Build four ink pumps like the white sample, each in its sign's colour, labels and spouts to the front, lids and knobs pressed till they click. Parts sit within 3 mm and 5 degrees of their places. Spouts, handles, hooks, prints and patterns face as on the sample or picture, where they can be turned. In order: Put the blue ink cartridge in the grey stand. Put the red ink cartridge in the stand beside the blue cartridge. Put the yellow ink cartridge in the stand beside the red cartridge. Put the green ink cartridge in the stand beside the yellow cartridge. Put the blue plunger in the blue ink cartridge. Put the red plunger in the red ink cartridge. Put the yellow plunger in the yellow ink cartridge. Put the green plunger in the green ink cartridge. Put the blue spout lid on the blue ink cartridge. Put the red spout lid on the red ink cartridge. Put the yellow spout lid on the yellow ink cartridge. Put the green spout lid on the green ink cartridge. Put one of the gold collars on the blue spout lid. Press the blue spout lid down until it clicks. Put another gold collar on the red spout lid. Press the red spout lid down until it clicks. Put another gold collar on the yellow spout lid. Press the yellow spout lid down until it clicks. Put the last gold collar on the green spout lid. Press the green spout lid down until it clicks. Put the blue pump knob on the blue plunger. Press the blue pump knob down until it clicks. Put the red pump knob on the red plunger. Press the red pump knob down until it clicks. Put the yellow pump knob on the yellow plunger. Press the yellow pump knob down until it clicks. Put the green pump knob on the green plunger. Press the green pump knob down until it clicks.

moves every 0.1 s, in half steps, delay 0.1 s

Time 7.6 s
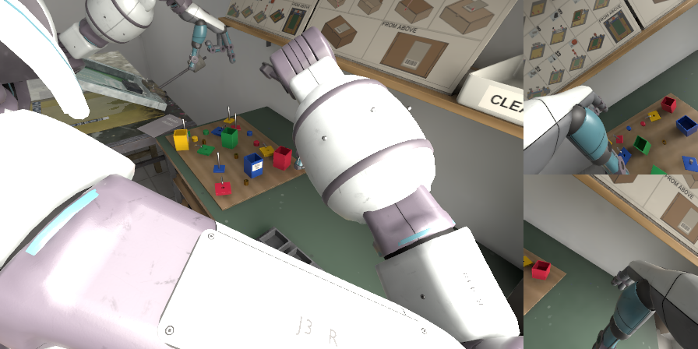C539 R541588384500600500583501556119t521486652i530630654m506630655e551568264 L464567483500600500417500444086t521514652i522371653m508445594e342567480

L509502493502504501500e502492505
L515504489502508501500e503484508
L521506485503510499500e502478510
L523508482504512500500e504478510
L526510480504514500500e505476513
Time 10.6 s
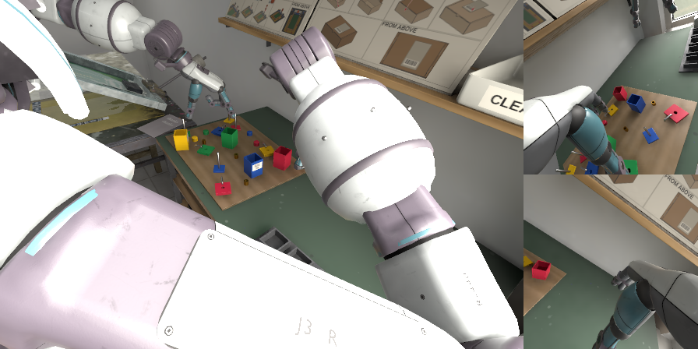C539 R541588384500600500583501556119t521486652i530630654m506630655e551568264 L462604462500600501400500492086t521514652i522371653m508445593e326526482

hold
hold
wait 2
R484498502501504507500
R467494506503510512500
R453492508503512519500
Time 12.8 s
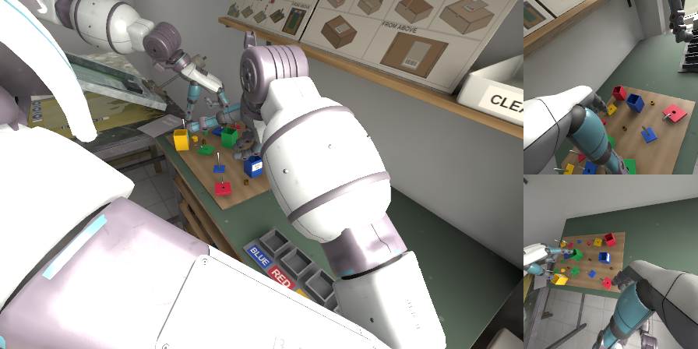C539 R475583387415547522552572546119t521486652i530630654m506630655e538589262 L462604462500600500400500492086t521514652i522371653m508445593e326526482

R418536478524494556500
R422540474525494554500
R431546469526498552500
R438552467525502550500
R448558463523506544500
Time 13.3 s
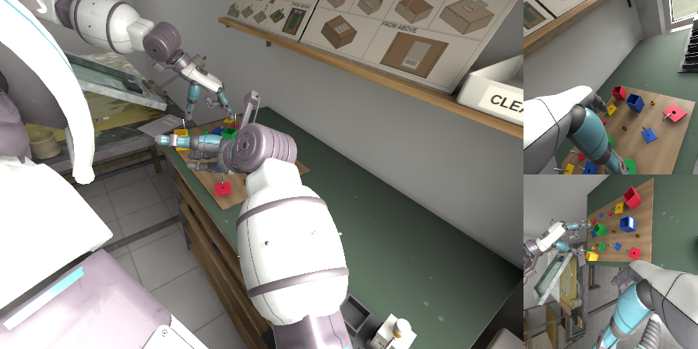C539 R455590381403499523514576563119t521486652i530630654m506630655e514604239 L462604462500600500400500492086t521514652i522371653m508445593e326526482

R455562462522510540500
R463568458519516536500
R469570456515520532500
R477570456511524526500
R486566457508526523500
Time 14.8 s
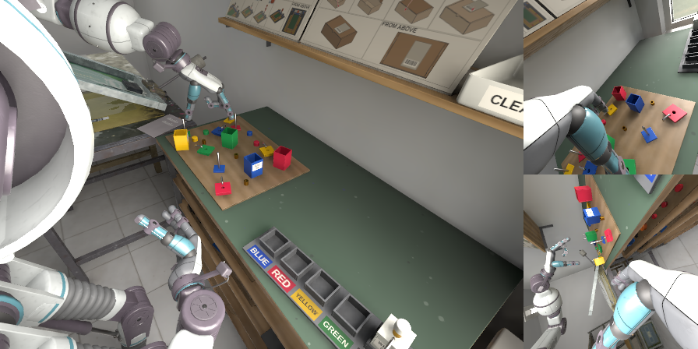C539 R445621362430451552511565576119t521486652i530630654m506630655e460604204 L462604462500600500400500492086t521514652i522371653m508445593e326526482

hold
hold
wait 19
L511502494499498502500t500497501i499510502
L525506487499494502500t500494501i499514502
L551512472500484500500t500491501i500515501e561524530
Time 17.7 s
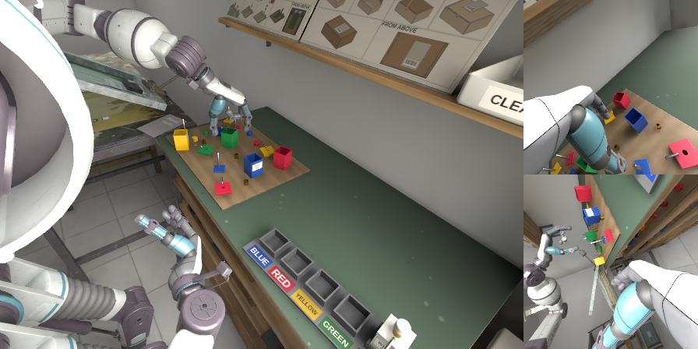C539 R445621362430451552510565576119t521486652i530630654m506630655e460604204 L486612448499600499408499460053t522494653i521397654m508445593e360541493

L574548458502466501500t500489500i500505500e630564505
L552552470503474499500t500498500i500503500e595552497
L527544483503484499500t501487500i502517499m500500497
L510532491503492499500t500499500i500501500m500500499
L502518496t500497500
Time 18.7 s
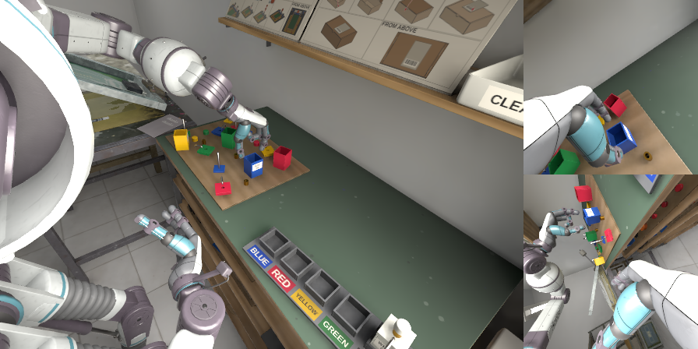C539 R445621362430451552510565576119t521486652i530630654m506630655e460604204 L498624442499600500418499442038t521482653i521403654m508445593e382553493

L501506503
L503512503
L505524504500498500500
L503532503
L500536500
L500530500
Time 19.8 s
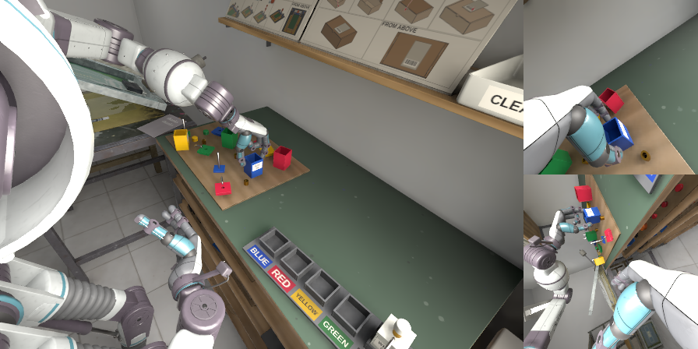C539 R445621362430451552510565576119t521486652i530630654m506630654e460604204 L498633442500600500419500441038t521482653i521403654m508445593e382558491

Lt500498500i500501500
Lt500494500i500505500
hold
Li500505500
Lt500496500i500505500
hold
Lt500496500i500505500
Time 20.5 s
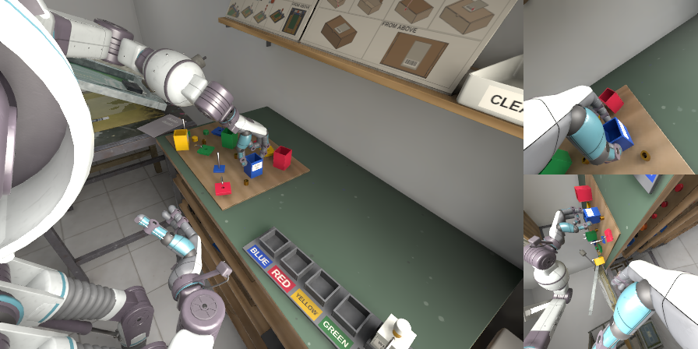C539 R445621362430451552510565576119t521486652i530630654m506630654e460604204 L498633442500600500419500441029t521476653i522408655m508445593e382558491

Lt500498500i500503500
Lt501492499i501508499m500500497
Lt502486497i502513497m500501496
L500498500t502485497i502514497
L500490500t501484497i502516497m500500496
L501478498m500500496
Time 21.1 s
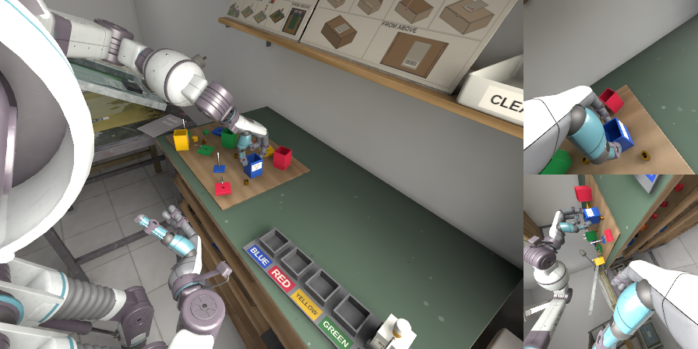C539 R445621362430451552510565576119t521486652i530630654m506630655e460604204 L498632442500600500419500441025t522473653i522411654m509446588e382558492

L503466484500508500500m500500496e507482505
L508460466500516500500m500500496e515480506
L513460438500530500500e526484505
R500500500 L518464412499542502500m500500496e539494501
L521468398500552500500e548494501
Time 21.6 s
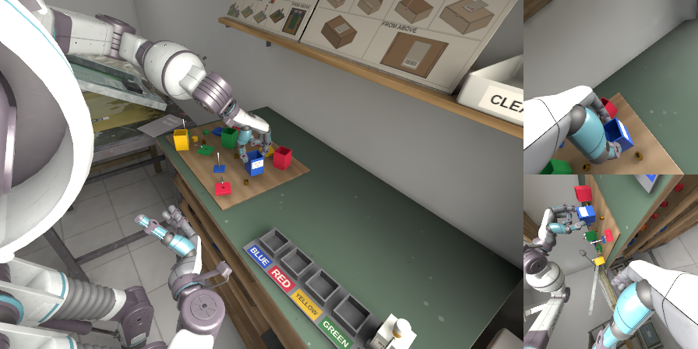C539 R445621362430451552510565576119t521486652i530630654m506630655e460604204 L500623431500600500409500458025t521474653i522411655m509446583e387555492

L525470395500556500500m500499497e553494498
L524476397498558499500e553492498
L523478399497558501500e558488496
L520484402497558501500e561488495
L521484405498558499500m500499499e565486495
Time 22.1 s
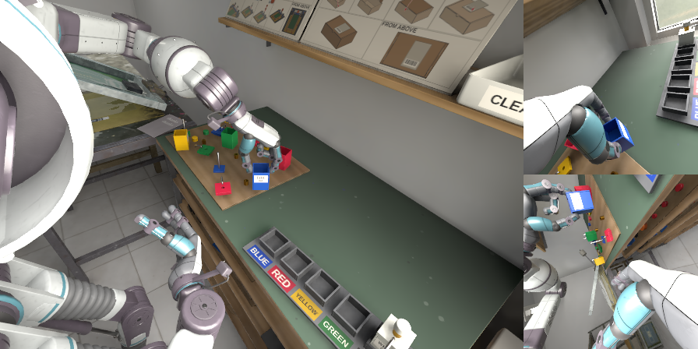C539 R445621362430451552510564576119t521486652i530630654m506630655e460604204 L506617406500600501400500506026t521474653i522411655m509445580e401552492

L521486405498560499500e571484491
L522488403497560501500e580482486
L523488399497558501500e588482481
L522496396497556501500e596486473
L521504398498552499500e596492469
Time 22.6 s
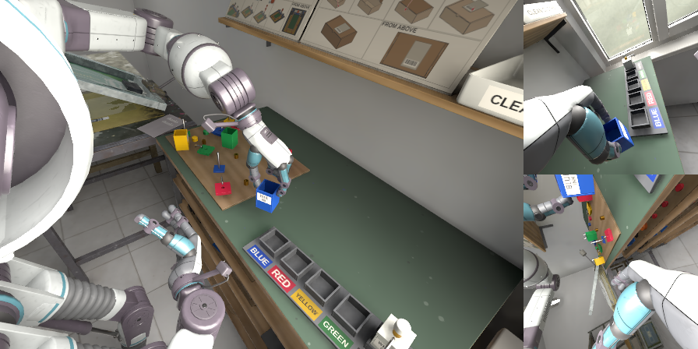C539 R445621362430451552510565576119t521486652i530630654m506630654e460604204 L511615381500600501415499553026t521474653i522411655m509444579e422549487

L522512407498544499500e588496466
L515526428497534501500
L511532453497524501500
L504532476498514499500
L502524490498508499500
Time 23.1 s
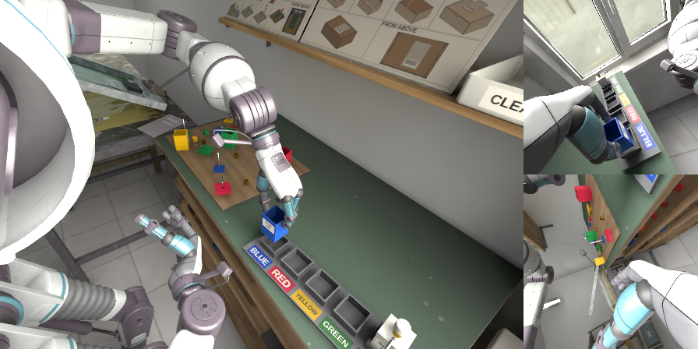C539 R445621362430451552510565576119t521486652i530630654m506630655e460604204 L515621365500600500433500575026t521474653i522411655m509444579e438550480

L500514500
hold
hold
hold
L500502500
L499504502501498498500
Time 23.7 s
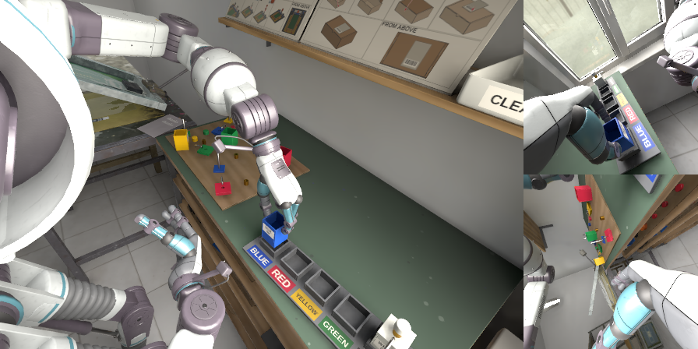C539 R445621362430451552510565576119t521486652i530630654m506630655e460604204 L515623364500600500434500575026t521474653i522411655m509444579e438551480

L501508503
L502510501
L502510501
L500510500
L500510500
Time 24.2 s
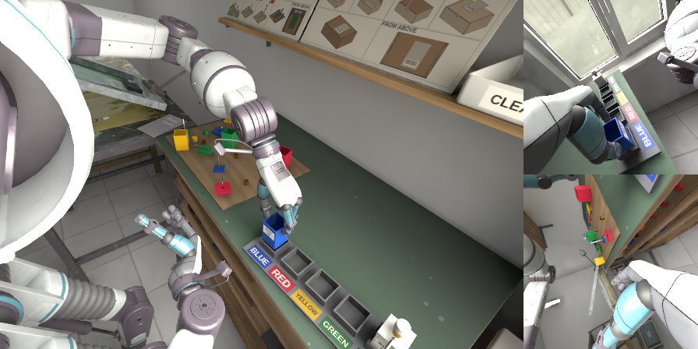C539 R445621362430451552510565576119t521486652i530630654m506630654e460604204 L515625365500600500434500575026t521474653i522411655m509444579e438553480

L500512500
L500512500
L500512500
L500510500
L500510500
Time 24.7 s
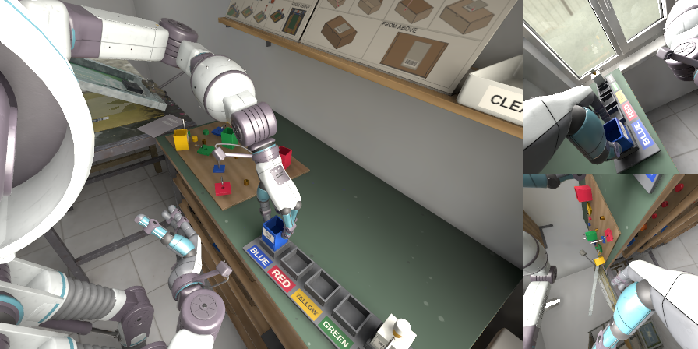C539 R445621362430451552510565576119t521486652i530630654m506630655e460604204 L515628365500600500434500575026t521474653i522411655m509444579e437555479

L500512500
L500512500
L500512500
L500510500
L500508500
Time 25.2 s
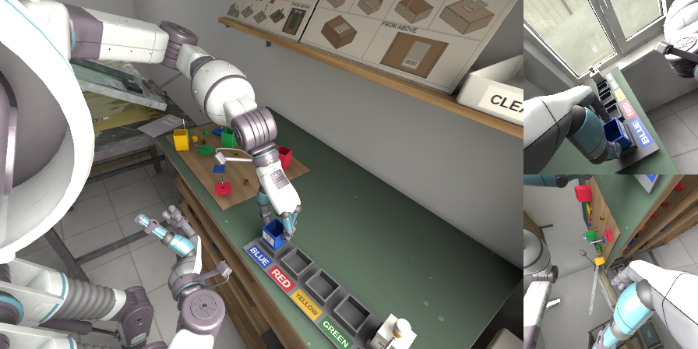C539 R445621362430451552510565576119t521486652i530630654m506630655e460604204 L515631365500600500434500575026t521474653i522411655m509444579e437556479

L500504500
hold
hold
Lt501492499i501508499
Lt501500500i500501500
Lt500501500i500499500
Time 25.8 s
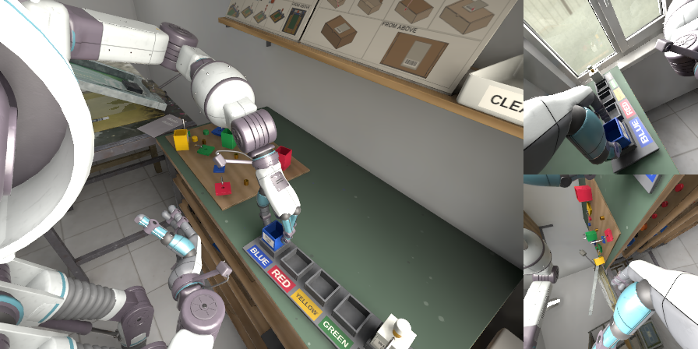C539 R445621362430451552510565576119t521486652i530630654m506630654e460604204 L515632365500600500434500575027t521474653i522410655m509444579e437557479

hold
Lt500501500i500499500
Li500499500
Lt500505500i500495500m500500501
Lt500507500i500493500m500501506
Lt500505500i500495500m500500507
Lm500500507
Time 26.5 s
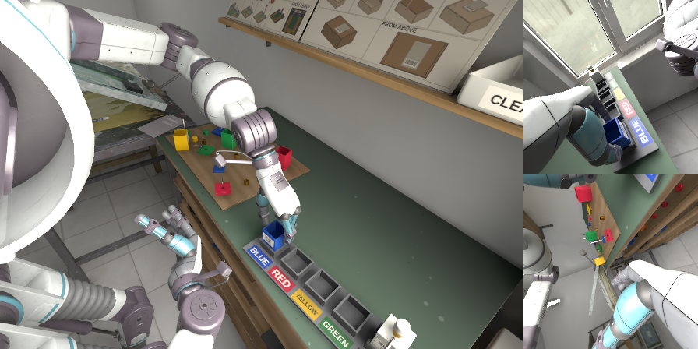C539 R445621362430451552510565576119t521486652i530630654m506630654e460604204 L515632365500600500434500575036t521480653i522403655m509445582e437557479

Lm500500507
Lm500501506
L500494500m500501505e502490501
L500484500e503484503
L501470503501498498500e500480506
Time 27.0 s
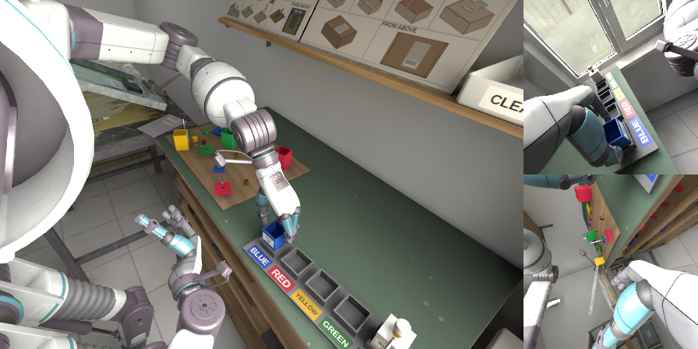C539 R445621362430451552511565576119t521486652i530630654m506630655e460604204 L515630365501600500434500575038t521482653i522402655m509445592e437556479

L501462509500494500500
L504460528500486500500
L505466554500474500500
L508476579500462500500
L511482598500452500500
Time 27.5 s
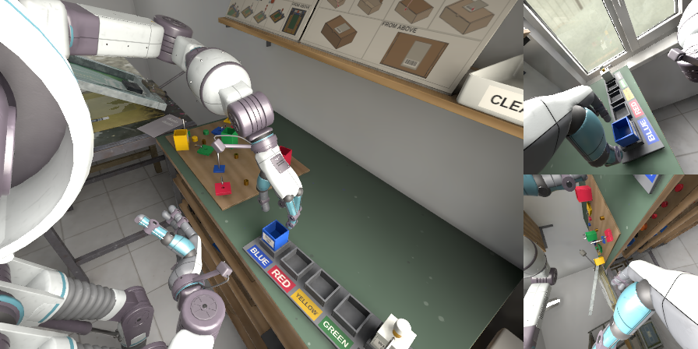C539 R445621362430451552510565576119t521486652i530630654m506630655e460604204 L516623372501600500425501566037t521482653i522402655m509445592e433553482

L509488602500446500500e430504527
L511490598500442500500e437506521
L510494593500440500500e445510516
L511494592500440500500
L508498588500442500500
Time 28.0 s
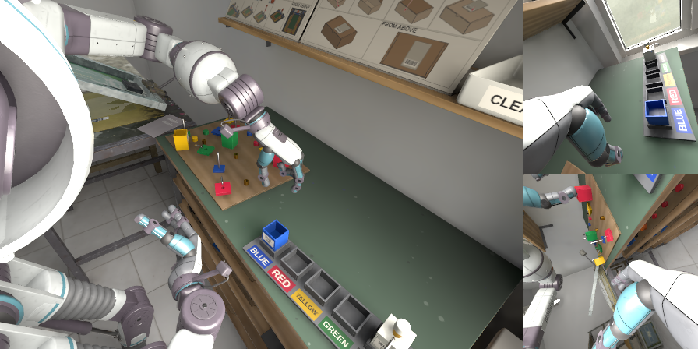C539 R445621362430451552510565576119t521486652i530630654m506630654e460604204 L518620399500600499402500518037t521482653i522402655m509445592e414555489

L511496587503442499500
L510500585503442499500
L512500585502442501500e487506499
L511500587502442501500e494502500
L512498590502442501500e498502499
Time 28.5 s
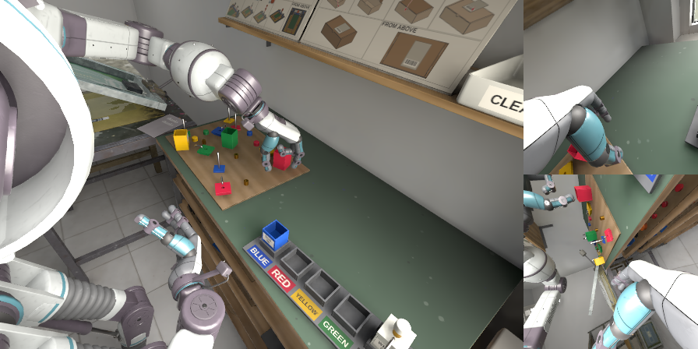C539 R445621362430451552511564576119t521486652i530630654m506630655e460604204 L521619421501600499405500468037t521482653i522402655m509445592e408557489

L509502591502442501500e501508498
L511502596502442501500e503506497
L511504596502444501500e506506496
L510510593502448501500e506506496
L509514582502458501500
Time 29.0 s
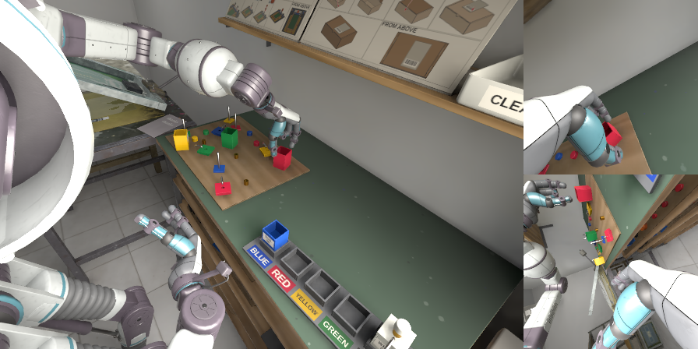C539 R445621362430451552510565576119t521486652i530630654m506630655e460604204 L523620444501600499431500428037t521482653i522402655m509445592e407559489

L510518569502468501500
L506522548502478501500
L504522526502486501500
L502516510
L502508501503498499500
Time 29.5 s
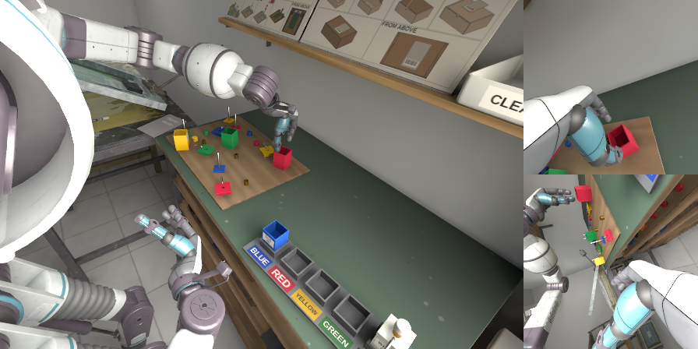C539 R445621362430451552510565576119t521486652i530630654m506630655e460604204 L525624455500600499445500416037t521482653i522402655m509445592e408561488

hold
hold
hold
L498506499
L497512497499498502500
L497524497
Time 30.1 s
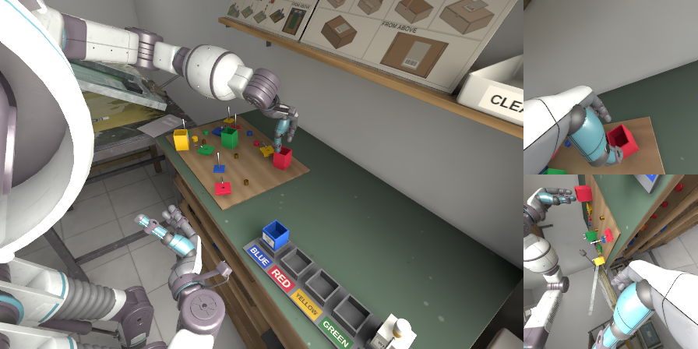C539 R445621362430451552510565576119t521486652i530630654m506630655e460604204 L525625455501600500445501416037t521482653i522402655m509445592e408561488

L499530497e503508497
L499532502
L499526502
L500518500
L501512498
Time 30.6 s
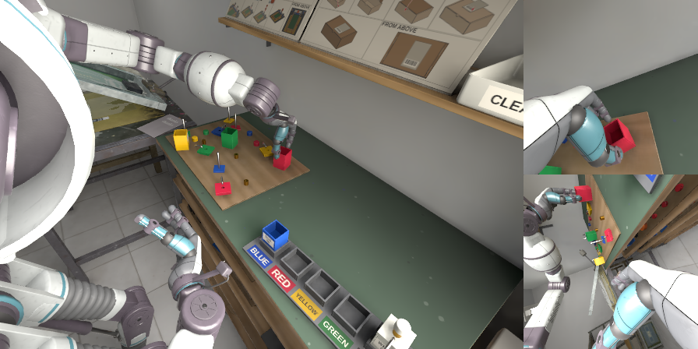C539 R445621362430451552510565576119t521486652i530630654m506630655e460604204 L524631455500600500446500416037t521482653i522402655m509445592e408564487

L500506500
hold
hold
hold
Lt500496500i500503500
Lt500495500i500505500
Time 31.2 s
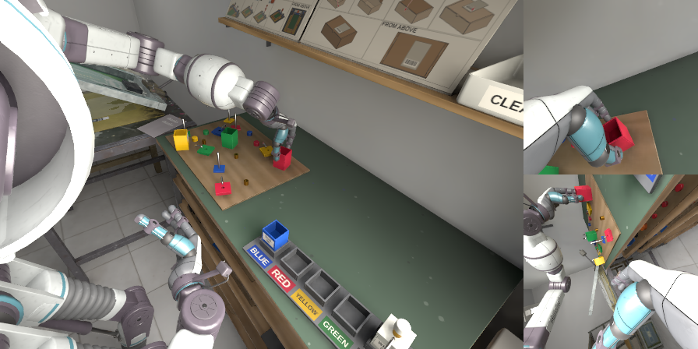C539 R445621362430451552510565576119t521486652i530630654m506630655e460604204 L524633455500600500446500416037t521481653i522403655m509445592e408565487

Lt500495500i500505500
Lt500496500i500505500
Lt500496500i500505500
Lt500496500i500505500
Lt500501500i500501500
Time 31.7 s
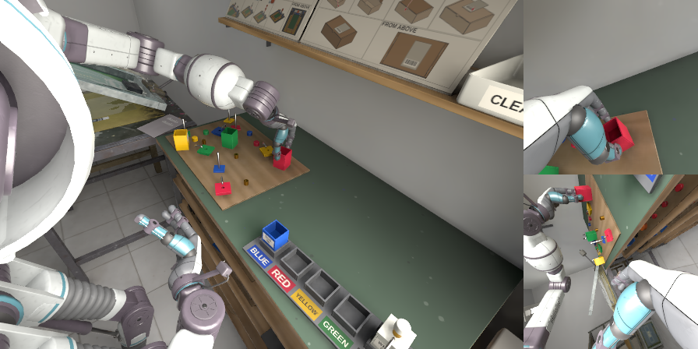C539 R445621362430451552510565576119t521486652i530630654m506630655e460604204 L524633455500600500446500416028t521475654i522409655m509445592e408565487

Lt501495499i501506499m500500499
Lt501489498i502511498m500500496
Lt501484497i502515497
L500494500m500500496
L500482500t501484497i502516497m500500496
L501470492500506500500m500500496
L501462477500518500500m500500496
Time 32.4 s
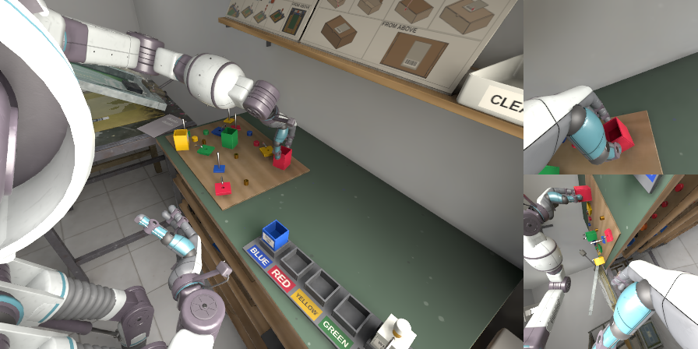C539 R445621362430451552510565576119t521486652i530630654m506630654e460604204 L524632455500600500446500416026t521474653i522411655m509445587e408564487

L501462457500532500500m500500496e496474509
L502464438500546500500e493472510
L503470425500556500500m500500496e494476508
L502476423500560500500e494480508
L503478425498562499500e494480508
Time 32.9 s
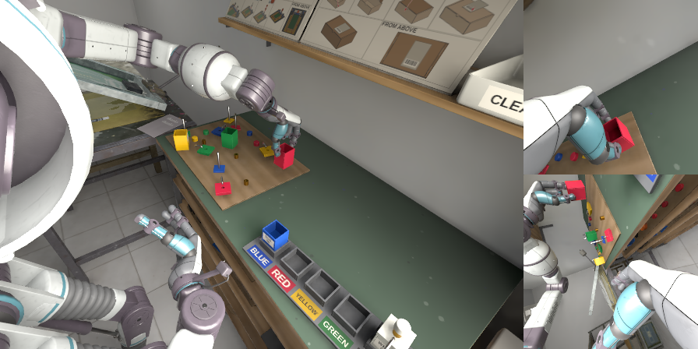C539 R445621362430451552510565576119t521486652i530630654m506630654e460604204 L525623441500600501420501440026t521474653i522411655m509445581e407558489

L504482430497562501500m500499499e497478507
L503482432497562501500e500478506
L502484434498562499500e502478505
L502486434496562498500e507478505
L503486436498562499500e514474504
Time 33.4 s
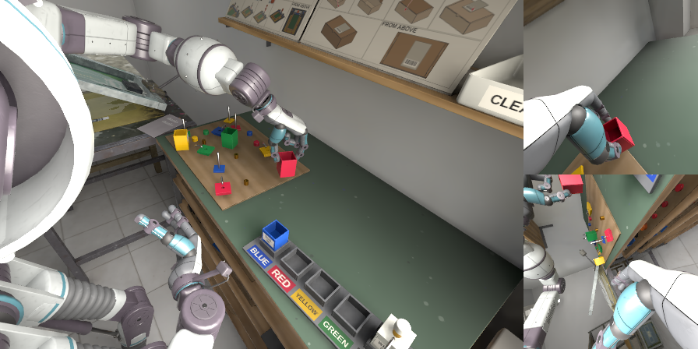C539 R445621362430451552510565576119t521486652i530630654m506630655e460604204 L525619425500600501401500483026t521474653i522411655m509444579e407554490

L502488438497564501500e521472502
L504486439497564501500e528470501
L504490439497562501500e533472499
L504488439498562499500e541472496
L503488441498562499500
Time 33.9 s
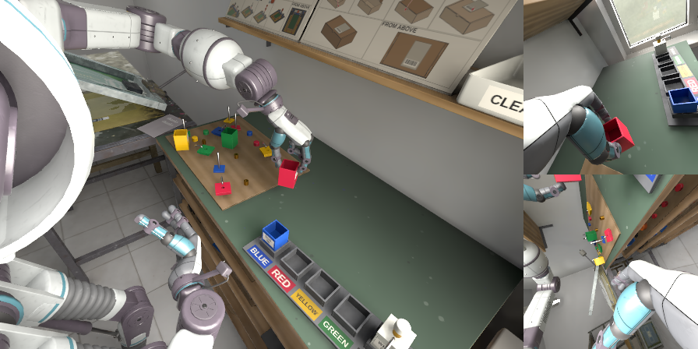C539 R445621362430451552510565576119t521486652i530630654m506630655e460604204 L526615408500600501409500542026t521474653i522411655m509444579e415546490

L503488441497562501500
L503488441497562501500
L505488441497562501500
L504490439499562502500
L505488437499562502500
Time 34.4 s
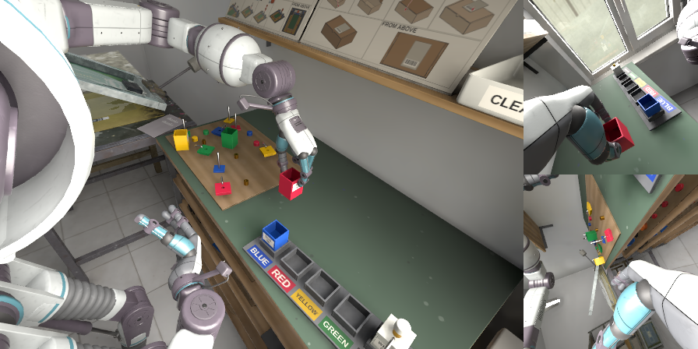C539 R445621362430451552510565576119t521486652i530630654m506630655e460604204 L527613393501600500443500582026t521474653i522411655m509444579e429543486

L503490436499562502500e574508464
L504490439499562502500e576508458
L503490436500562500500e579510453
L504492434500562500500e581512447
L503496432500562500500e584512440
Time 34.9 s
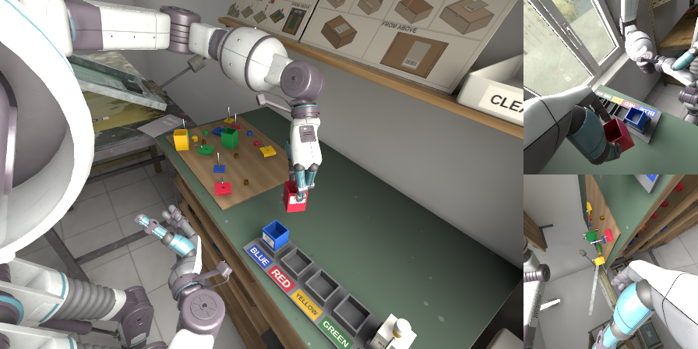C539 R445621362430451552510565576119t521486652i530630654m506630654e460604204 L527610378501600500494500600026t521474653i522411655m509444579e448546476

L504498430501562503500e586508434
L503502427501562503500e588508426
L503510425502562501500e586510421
L505518426500560500500e580512419
L503532432500554500500e572516417
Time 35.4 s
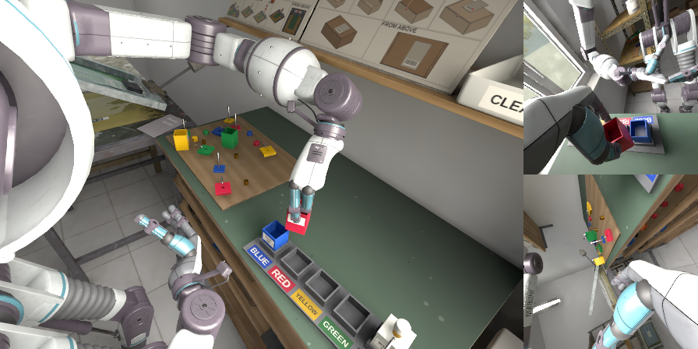C539 R445621362430451552510565576119t521486652i530630654m506630655e460604204 L528611362500600500542500591026t521474653i522411655m509444579e465548462

L503542447502548501500
L500546465502538501500
L499542482500528500500
L500532494501516498500
L500518500501508498500
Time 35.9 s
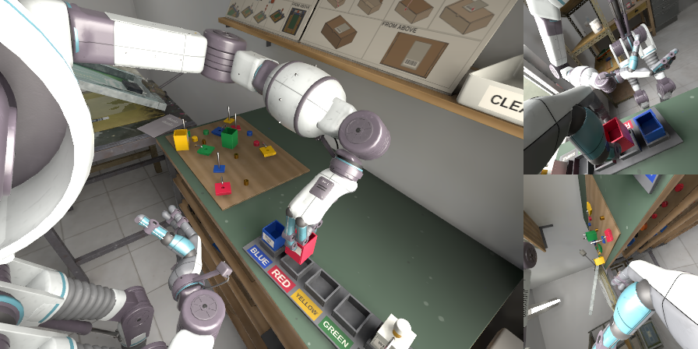C539 R445621362430451552510565576119t521486652i530630654m506630655e460604204 L528620350500600500573500568026t521474653i522411655m509444579e477554445

L500508500
hold
hold
Lt503484497
L500500500
